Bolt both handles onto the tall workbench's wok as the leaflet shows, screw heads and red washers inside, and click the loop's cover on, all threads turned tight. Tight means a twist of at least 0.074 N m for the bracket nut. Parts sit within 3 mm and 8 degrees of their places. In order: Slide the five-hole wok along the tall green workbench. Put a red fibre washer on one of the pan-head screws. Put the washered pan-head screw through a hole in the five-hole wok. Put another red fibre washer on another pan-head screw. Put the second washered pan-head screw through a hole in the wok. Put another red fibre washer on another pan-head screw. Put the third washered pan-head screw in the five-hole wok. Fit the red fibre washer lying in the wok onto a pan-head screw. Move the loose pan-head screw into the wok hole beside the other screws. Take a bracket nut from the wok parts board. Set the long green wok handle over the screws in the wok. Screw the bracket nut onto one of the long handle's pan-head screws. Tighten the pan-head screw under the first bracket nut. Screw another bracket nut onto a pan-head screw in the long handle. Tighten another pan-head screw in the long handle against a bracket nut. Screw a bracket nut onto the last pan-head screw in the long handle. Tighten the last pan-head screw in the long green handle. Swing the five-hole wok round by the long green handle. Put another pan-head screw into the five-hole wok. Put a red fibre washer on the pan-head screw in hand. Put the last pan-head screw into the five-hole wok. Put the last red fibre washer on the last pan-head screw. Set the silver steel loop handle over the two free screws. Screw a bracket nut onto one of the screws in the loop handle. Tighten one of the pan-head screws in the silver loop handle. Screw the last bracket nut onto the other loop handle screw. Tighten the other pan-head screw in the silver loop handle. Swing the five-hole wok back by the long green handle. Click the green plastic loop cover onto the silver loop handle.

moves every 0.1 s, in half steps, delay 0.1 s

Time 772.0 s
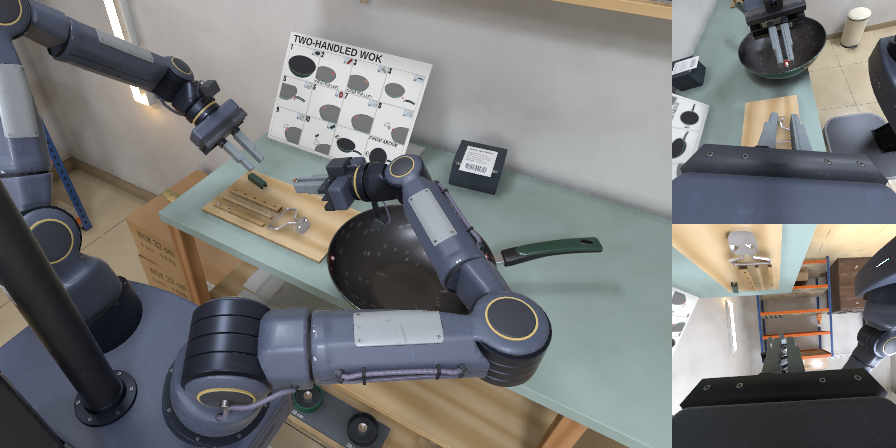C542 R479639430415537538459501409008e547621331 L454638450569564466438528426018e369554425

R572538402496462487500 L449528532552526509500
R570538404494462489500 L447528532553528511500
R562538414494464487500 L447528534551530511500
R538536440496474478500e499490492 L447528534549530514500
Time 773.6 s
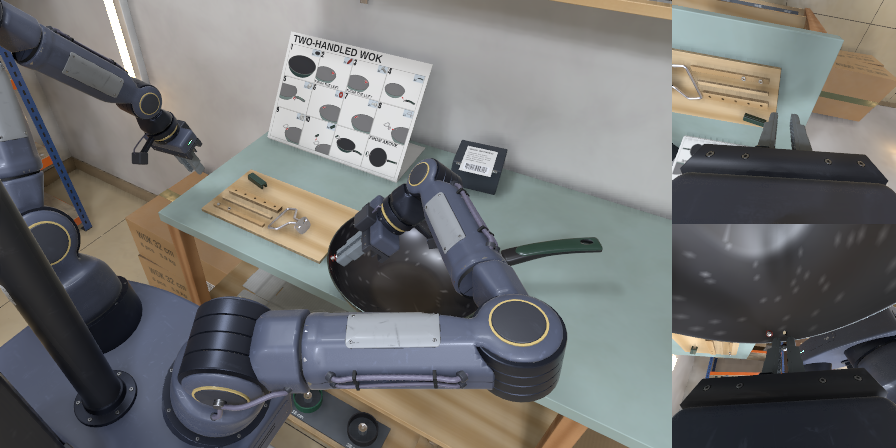C542 R498658402436577504496501400008e545609322 L414660476523593530413506549018e366550416

hold
L498498500
L500498500500500500500
R498500500
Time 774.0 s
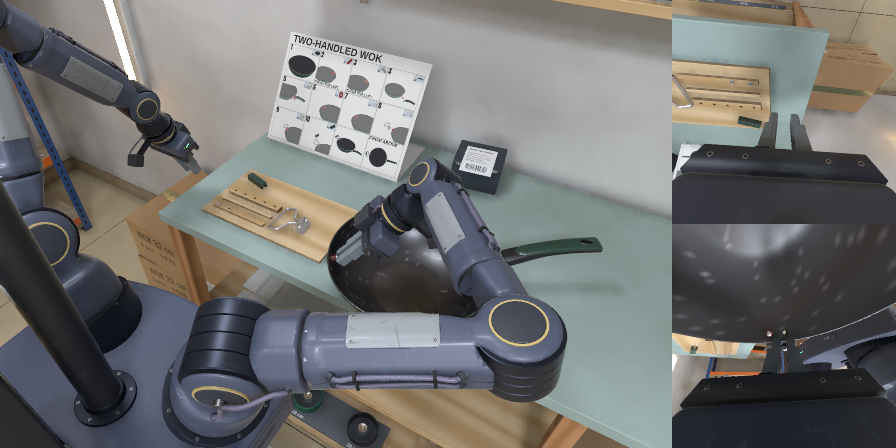C542 R498658402436577504496501400008e545610322 L412661477521592533415500552018e367549416

R500510500500498500500 L498500498
R502520498
R504526497500498500500
R502526498500498500500
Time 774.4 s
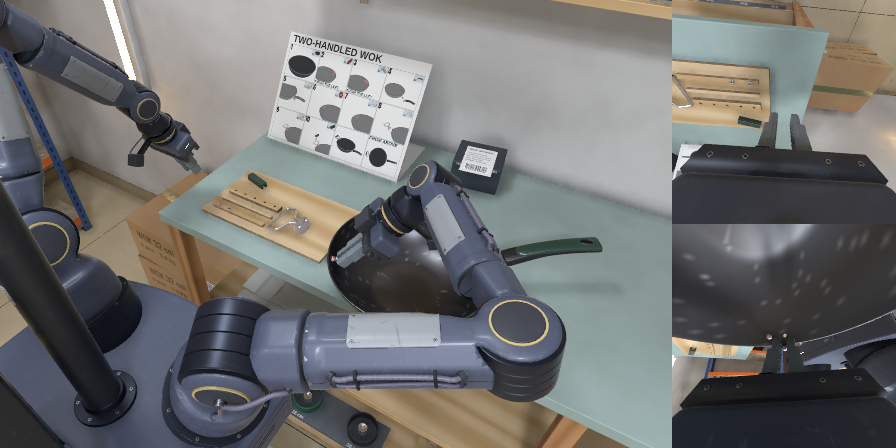C542 R498660402436577503497501400008e545611323 L412661478521592533415500553018e367549416

R500520498
R500512498
hold
hold
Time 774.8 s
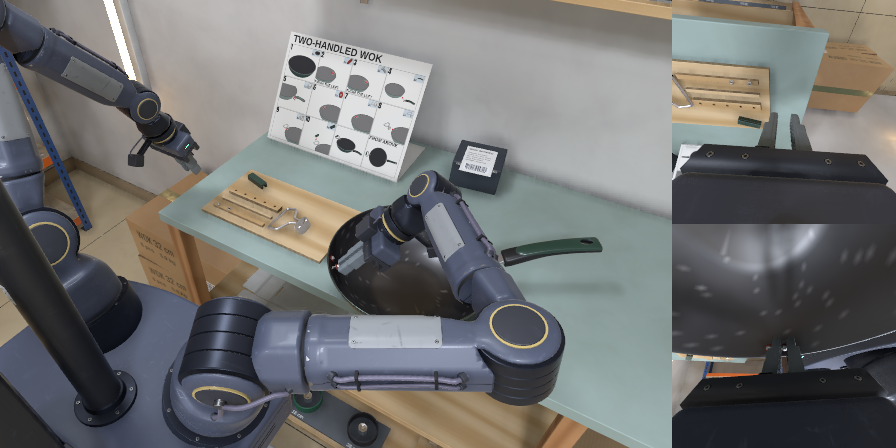C542 R499665402436577502498501400008e546613323 L412661478521592533415500553018e367549416

hold
R496498499
R494498499
hold
hold
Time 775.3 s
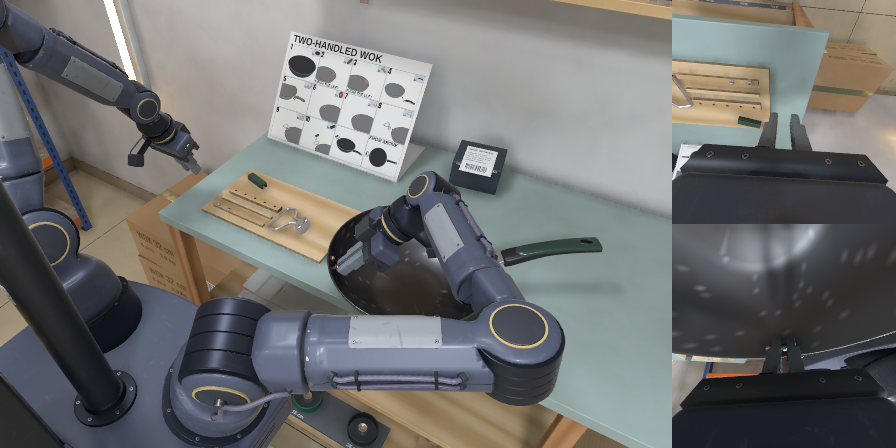C542 R498665402436577502498501400008e546613323 L412661478521592533415500553018e367549416

R498500500
hold
R498500498
R495500497
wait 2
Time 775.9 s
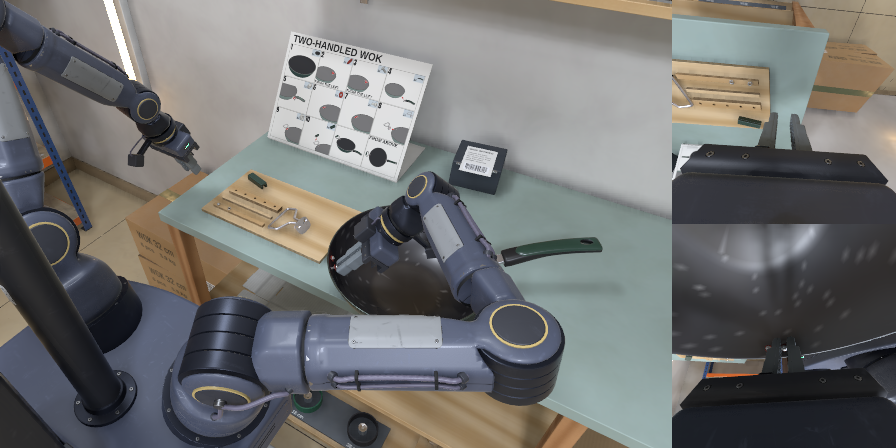C542 R498665402436577502498501400008e546613323 L412661478521592533415500553018e367549416

R496498499
R496500499
R494500499
R492502499
R492500499
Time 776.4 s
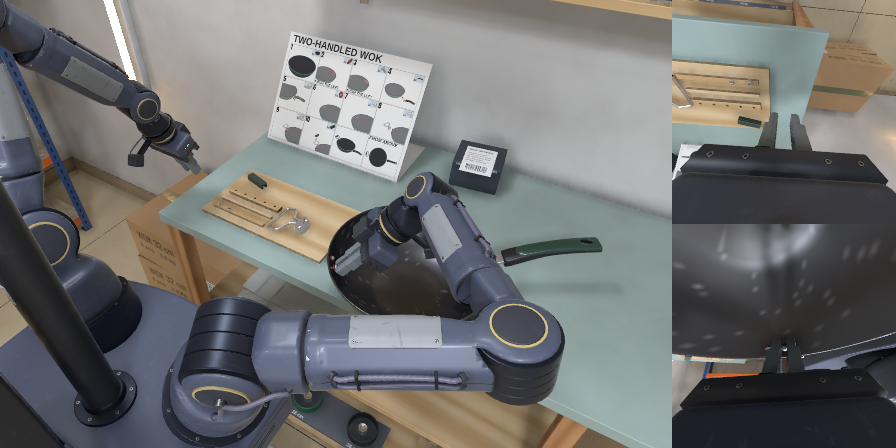C542 R497665402436577502498501400008e546613323 L412661478521592533415500553018e367549416

R494500499
R496500499
hold
hold
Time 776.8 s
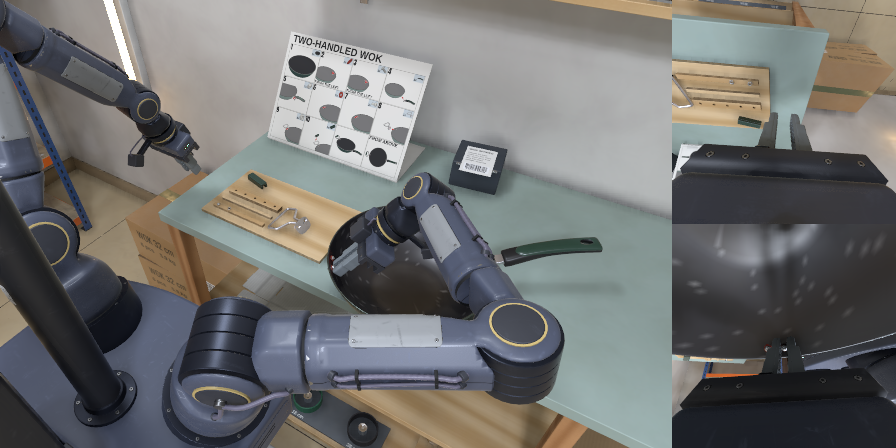C542 R496665402436577502498501400008e546613323 L412661478521592533415500553018e367549416

hold
R498498498500500500505
hold
hold
hold
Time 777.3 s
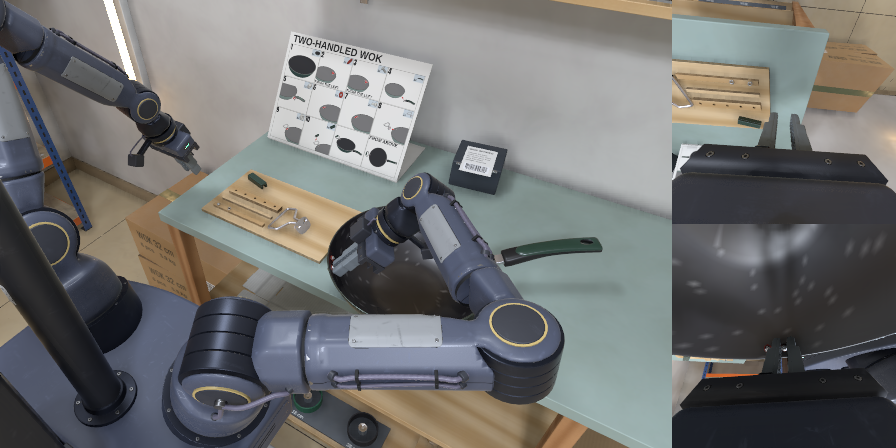C542 R496665402436577502498501400008e546613323 L412661478521592533415500553018e367549416

hold
hold
R500498498
R504498499
R508498499
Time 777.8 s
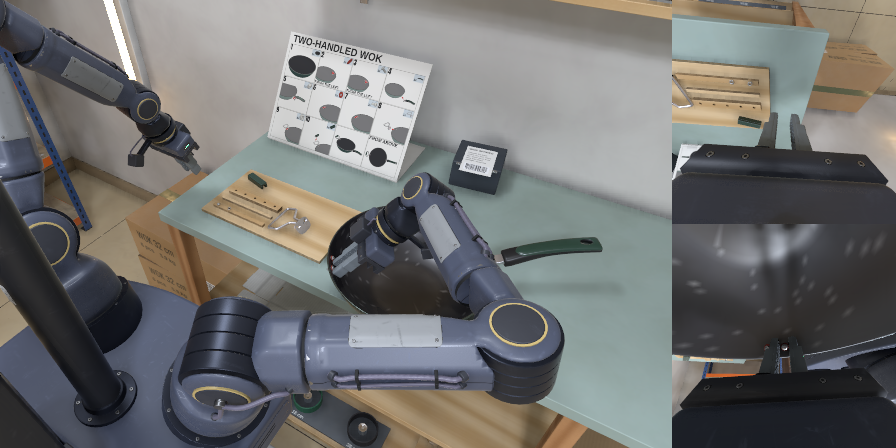C542 R496665402436577502498501400013e546613323 L412661478521592533415500553018e367549416

R512500498
R510502498
R504502499
hold
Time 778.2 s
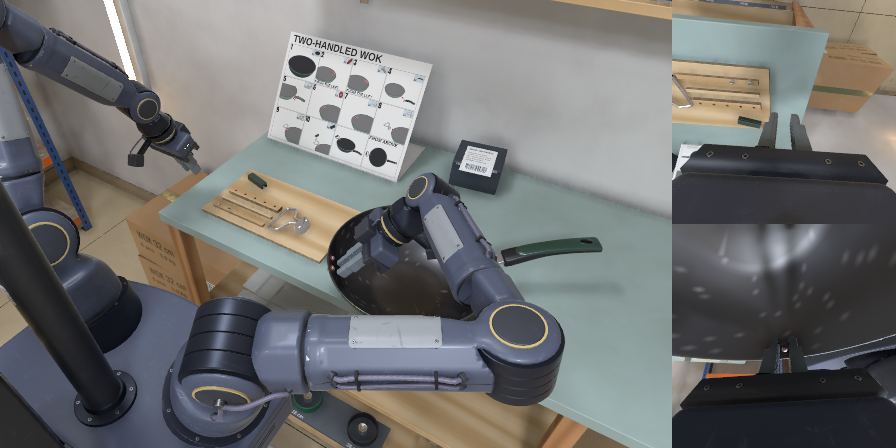C542 R499666402436577502498501400013e546613323 L412661478521592533415500553018e367549416

hold
R498498498500500500497
R498498498500500500497
hold
R500500500500500500497
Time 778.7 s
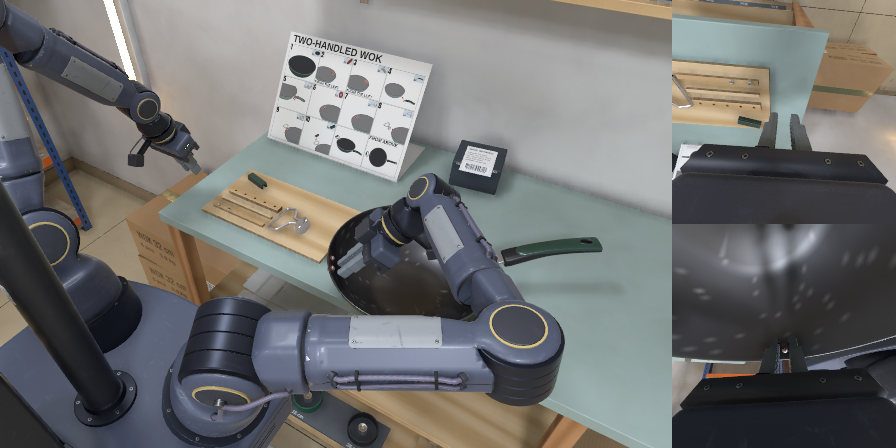C542 R499666402436577502498501400010e546613323 L412661478521592533415500553018e367549416

hold
hold
R496498499
R493500497
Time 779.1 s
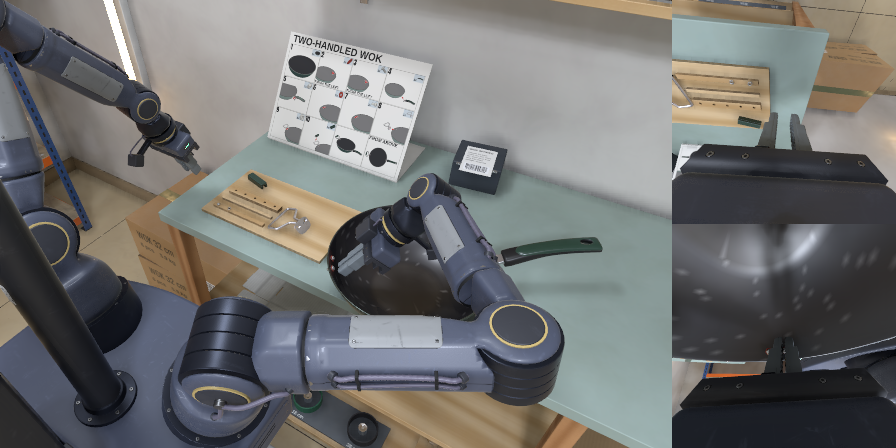C542 R499666402436577502498501400004e546614323 L412661478521592533415500553018e367549416

R491500497
R492500499
R494498499
R494498499
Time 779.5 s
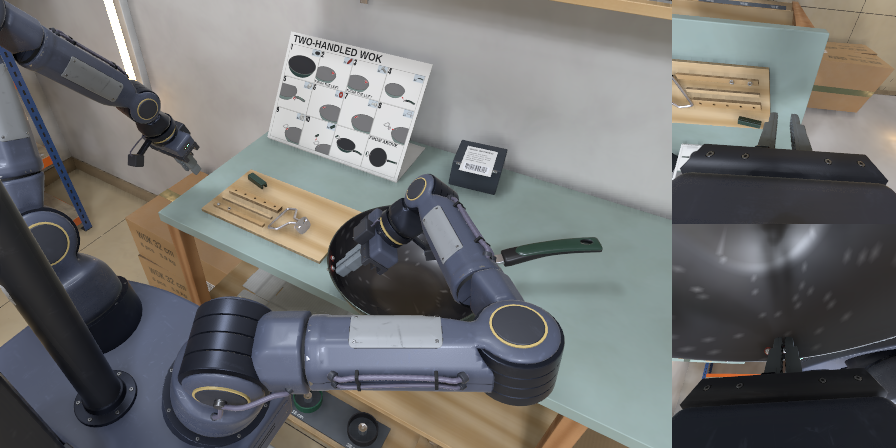C542 R498666402436577502498501400004e546614323 L412661478521592533415500553018e367549416

R496496499
hold
R498498498
hold
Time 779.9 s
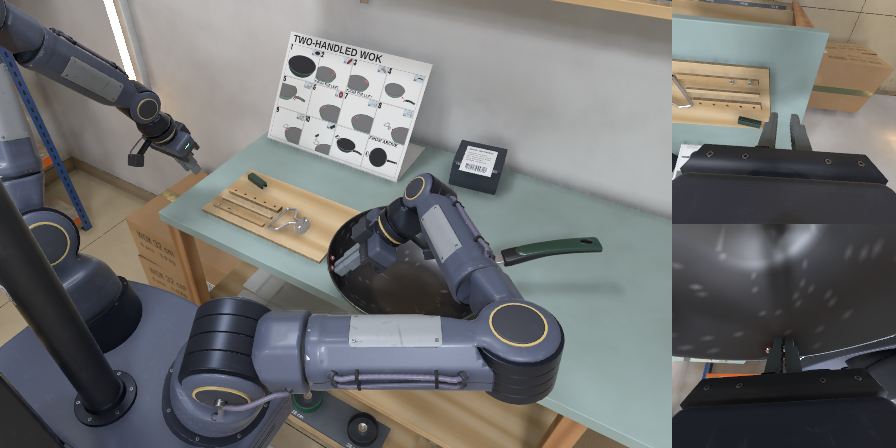C542 R497666402436577502498501400004e546613323 L412661478521592533415500553018e367549416

hold
hold
R498500498
R496500499
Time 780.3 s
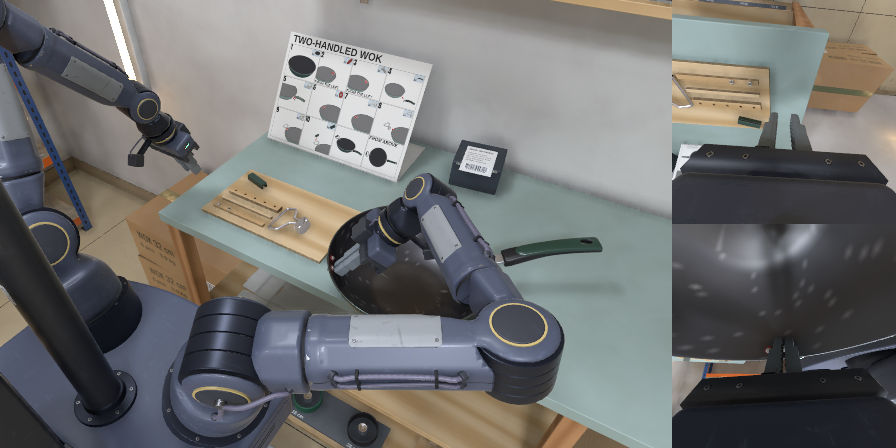C542 R497666402436577502498501400004e546613323 L412661478521592533415500553018e367549416

hold
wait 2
R502496498 L492498501500512500500
R508490499500500500513 L485498507498526502500
R518474499e499496494 L477498510498540502500
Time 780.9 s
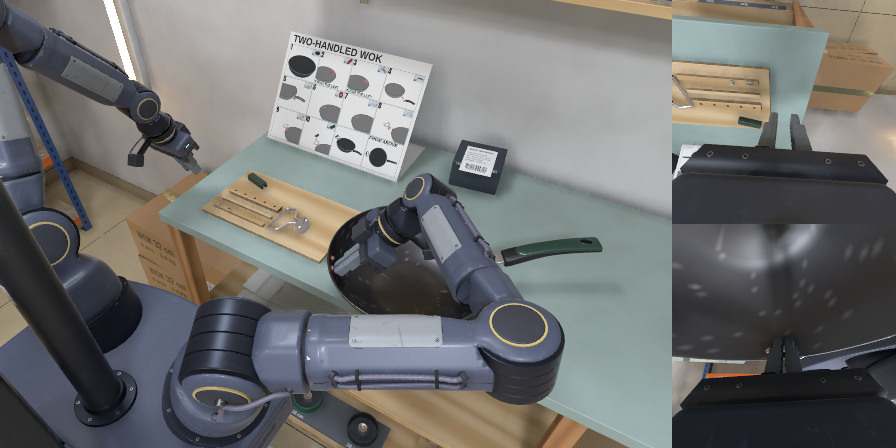C542 R497666402436576502498501400004e546613323 L412661478522592532416500555018e366550416

R522456500 L476500512500546500500
R524440500 L474498513500548498500
R523430502500500498540 L474498511502546498500
R509440517497504492540 L481498507502536498500
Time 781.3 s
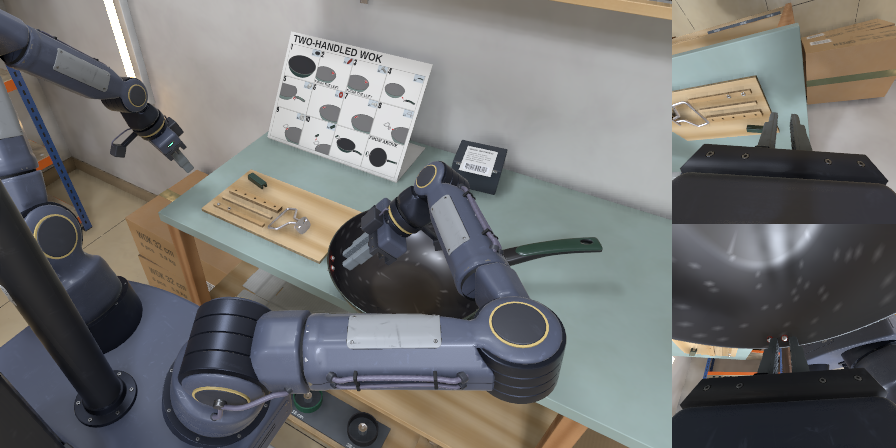C542 R502658402436577502498501400016e545610322 L407661480529593524436500577018e358553419

R490460534494508487540 L487500504502526500500
R464490559488514480540
R445510577487518472540e486458594
R432520587486522468536e478458614
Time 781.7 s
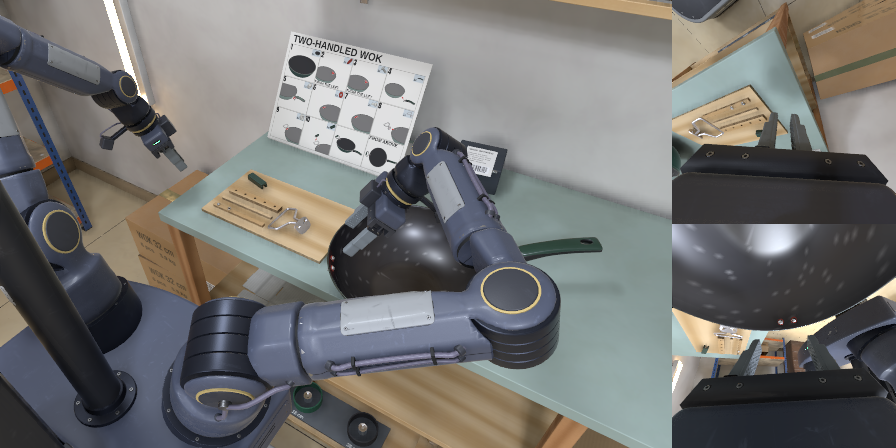C542 R500650409443582502492497400074e543601330 L404661481534592519452500588018e354554421

R430524588488524466500e467460622
R432524587490524465500
R432522587490524465500
R431522590492526465500
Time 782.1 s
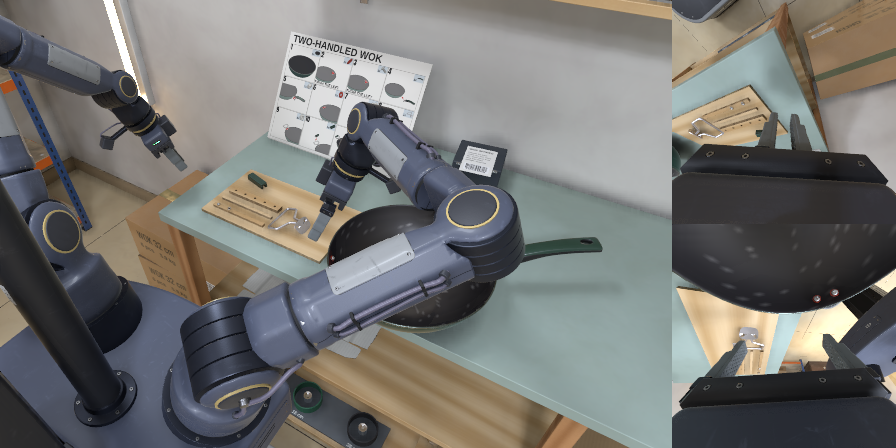C542 R487654427463593501475491404110e537593354 L404661482534592519452500588018e354554420

R433522589494526467500e425486623
R432524587496524466500e414496623
R437526580496524468500e410504610
R452538561500518476500 L500498498
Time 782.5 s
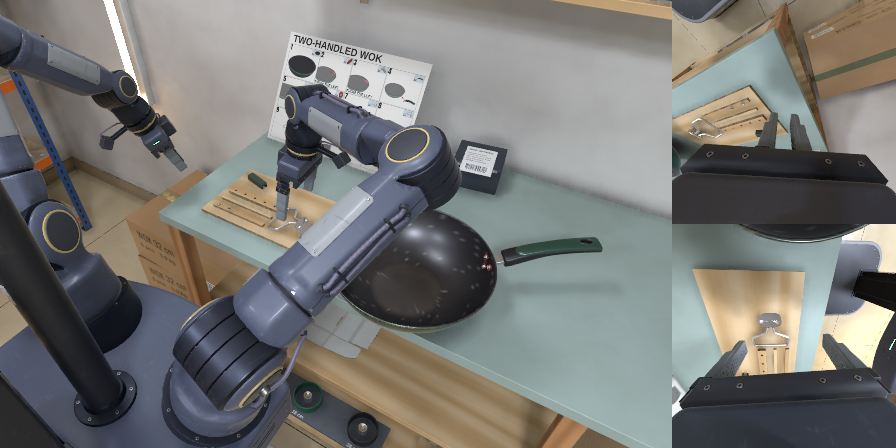C542 R472659445487599500457494410110e521589380 L404661482534592519452500588018e354554420

R467552543501512484500
R489550518501506492500
R497542505
R502524498
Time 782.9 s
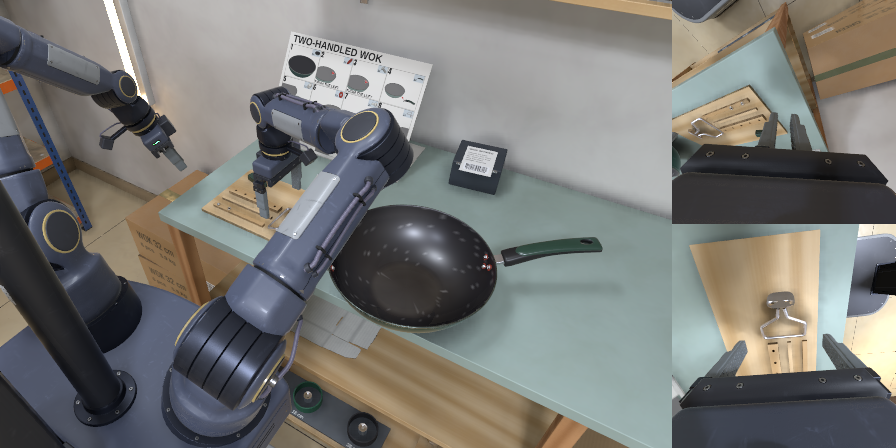C542 R465668455500600499448500415110e509592393 L404661482534592519452500588018e354554420

hold
hold
hold
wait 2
R503498495 L502498498500502500500
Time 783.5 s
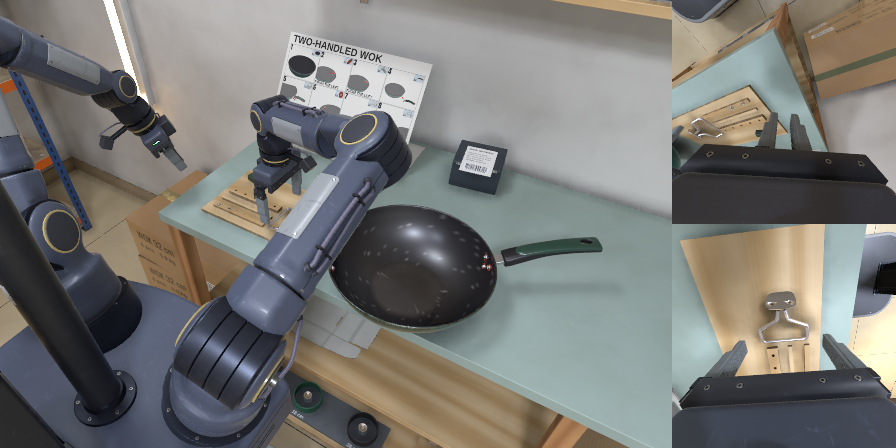C542 R465672455500600500448500415110e509593394 L404661482534592519452500588018e354554420

hold
hold
hold
R500510498
R498522498
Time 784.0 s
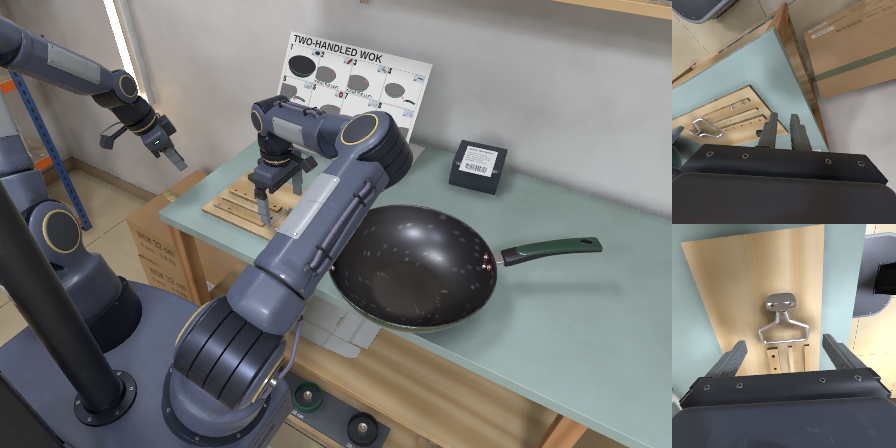C542 R465672455500600500448500415110e510593393 L404661482534592518453500588018e354554421

R498532498500498500500
R498532498
R500530498
R500524498
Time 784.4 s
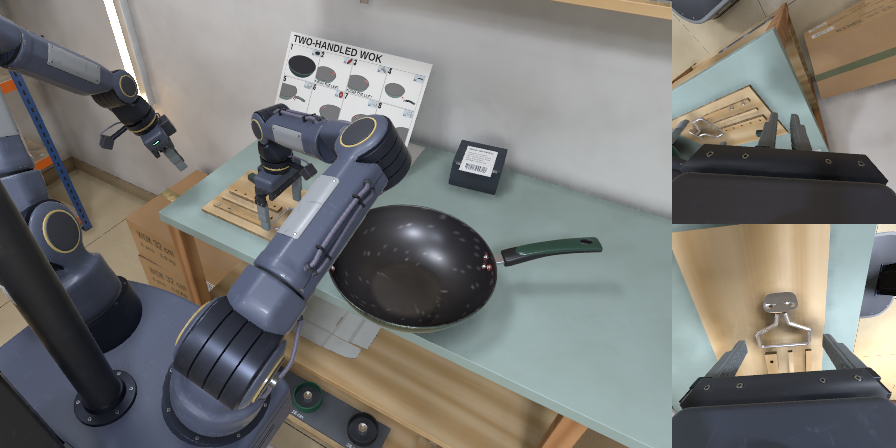C542 R465677455500600500448500414110e509595395 L404661482534592518453500588018e354554421

R500516498
R500508498
hold
R500500498
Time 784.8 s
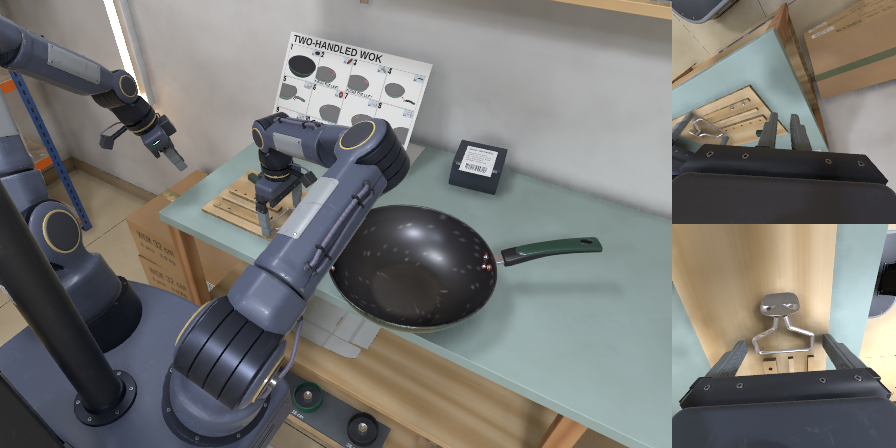C542 R465681455500600500448500414110e509597396 L404661482534592518453500588018e354554420

R499500496500500500494
hold
hold
hold
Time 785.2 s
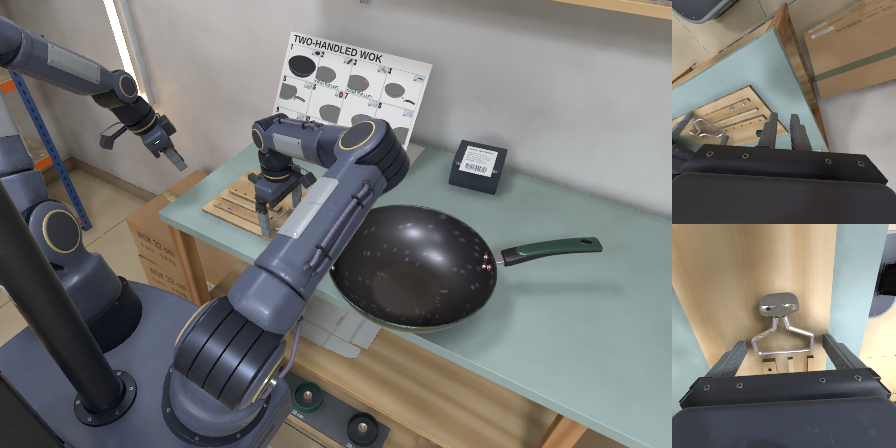C542 R465682455500600500448500414110e509597396 L404661482534592518453500588018e354554420

hold
R502498498500500500494
hold
R500498498500500500494
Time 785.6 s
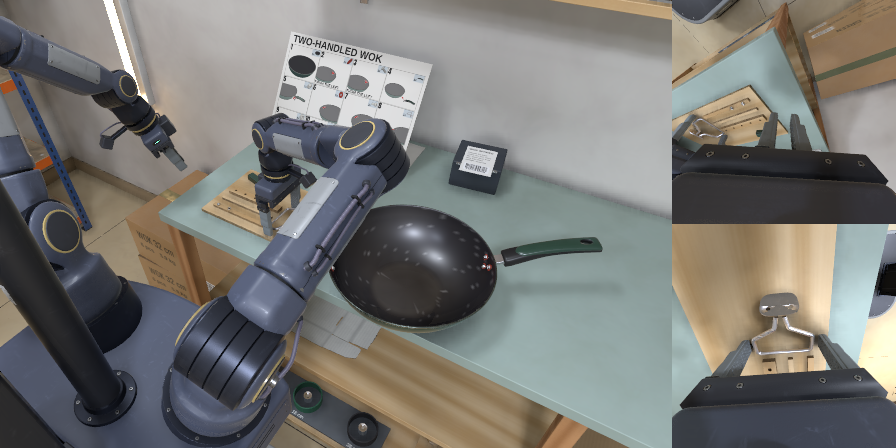C542 R465682455500600499448500414098e509597396 L404661482534592518453500588018e354554420

R500498498
R500498498502500500494
Re506508499
R502498498500500500494
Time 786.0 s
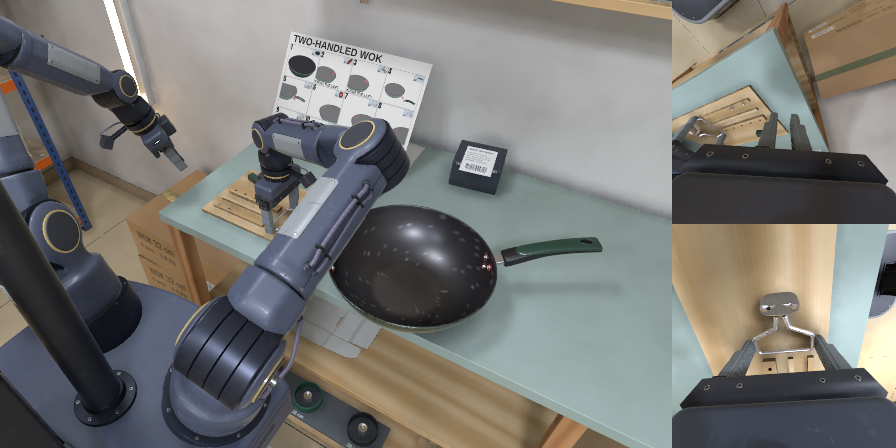C542 R465681455500600500448500414086e509597396 L404661482534592518453500588018e354554420

hold
hold
R500500498
R500500498500500500494
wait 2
R500492498
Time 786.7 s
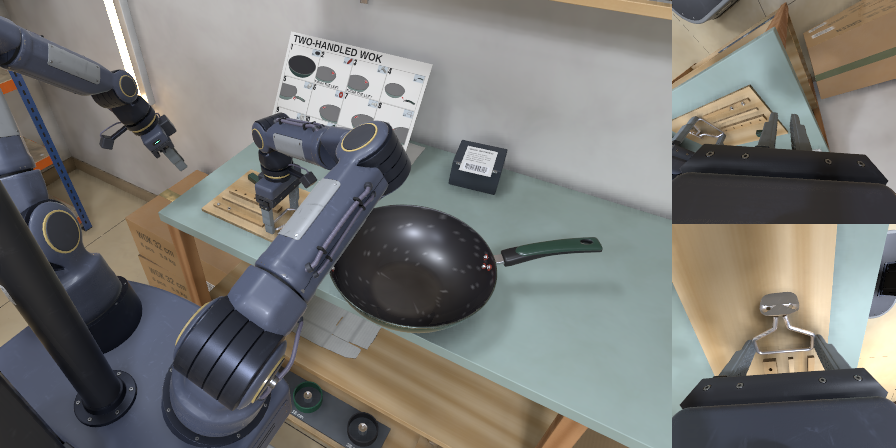C542 R465681455500600500448500414084e510598396 L404661482534592518453500588018e354554420

R500482498
R500466498
R500452498
R501436496500498502500
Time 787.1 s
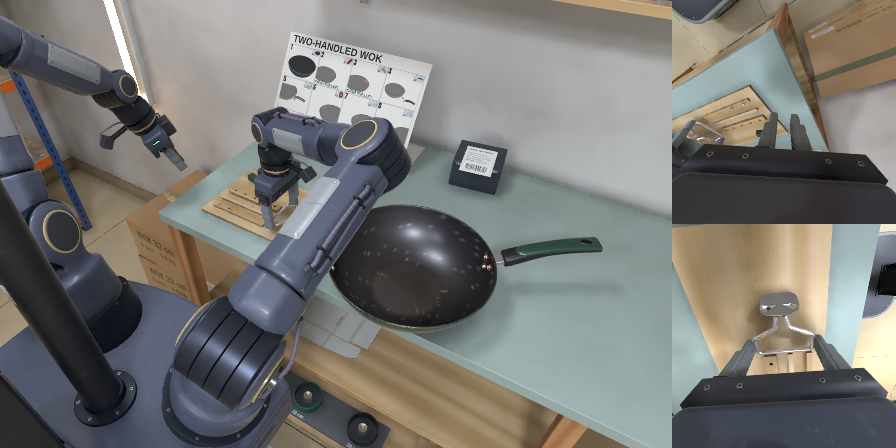C542 R465677455500600500448500414084e510597395 L404661482534592518453500588018e354554420

R504426491501494504500 L505500493
R516418475501484514500 L529500481
R525422457502474522500e556484439 L556500463500498502500
R536422441504464532500 L584500448
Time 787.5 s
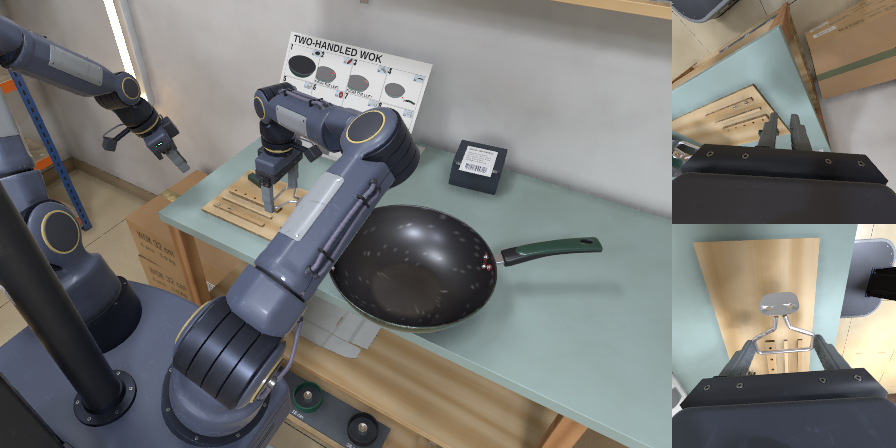C542 R466662452494600500455497411084e512590390 L408661480534592518453500588018e355554420

R543422431507458537500 L599502440498498502500
R542424429511456539500 L597506440498498502500
R539426432513458538500 L586514446498498502500
R531440446512464530500e548522430 L558534461498500502500
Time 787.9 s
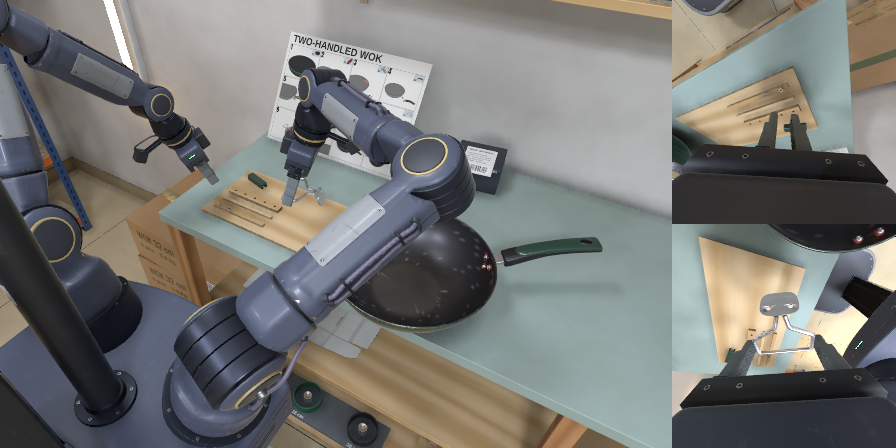C542 R475646439469595501484496401084e527589371 L427663468532593518451500587018e364553421

R523458459508474523500e533524456 L533552478
R512478477504486511500 L513556492
R503490491 L501544496
L496524499
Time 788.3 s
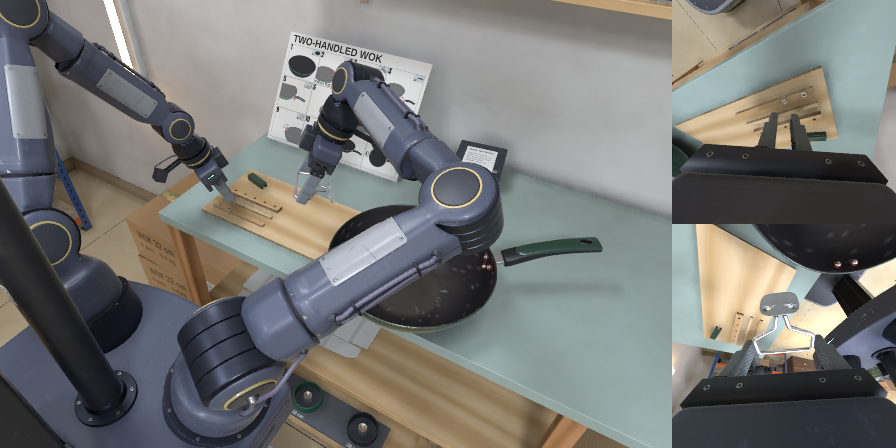C542 R479639432456590500500500400084e534592360 L434672464531593517452500587018e375555427

R498498498500500500500 L498508498
R500500498
hold
hold
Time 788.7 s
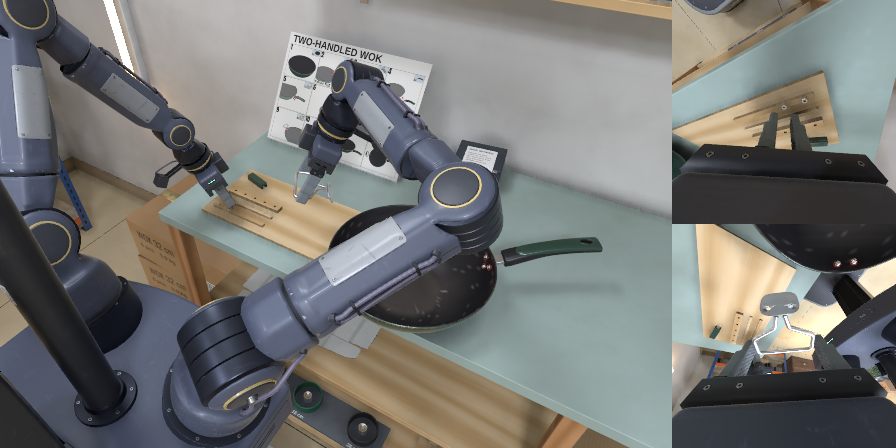C542 R479639432456590500500500400084e534592360 L434674464531593517452500587018e377556429

hold
R498500498
R496500501 L498498500
hold
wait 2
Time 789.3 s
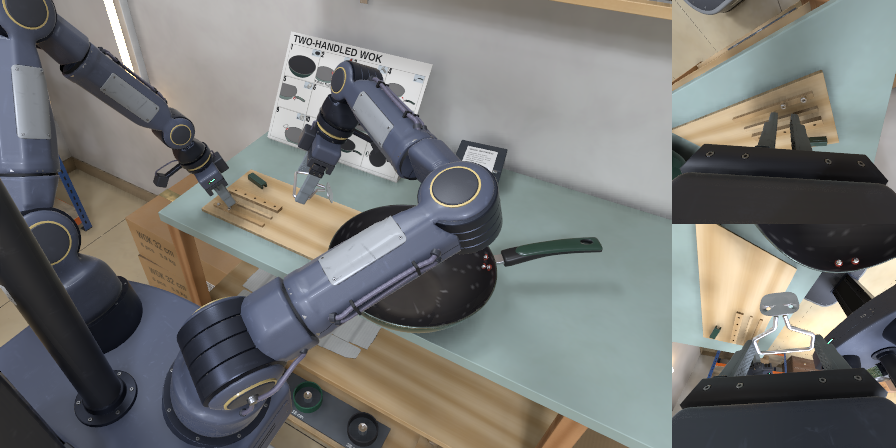C542 R479639433456590499500499400084e534592361 L434674465531593517452500587018e377556429

L502506500
L506514501
L504516499
L499514496
L497508494
